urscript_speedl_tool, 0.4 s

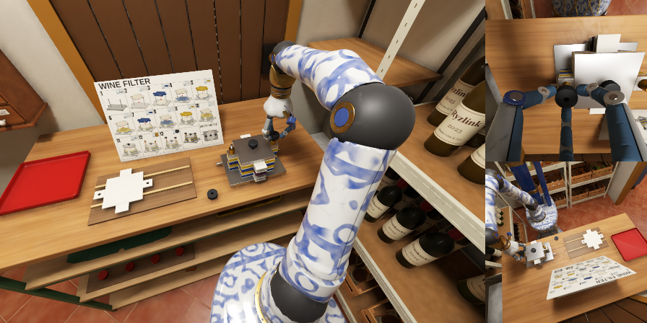R 112 445 536, 0 100 -1, -97 0 25, 37, tips 0 -26 145, 23 13 146, -22 14 146. Base. Camera 592, 0 74 67, 100 0 0

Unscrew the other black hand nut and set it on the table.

speedl(in_tool([0.002, 0.002, -0.002, -0.01, 0.01, 2.16]), a=5)
rq_move(182)
set_thumb([0.000, -0.006, 0.003])
set_index([0.003, 0.002, 0.000])
set_middle([-0.002, 0.002, 0.001])
set_base([0.000, 0.000, 0.000])
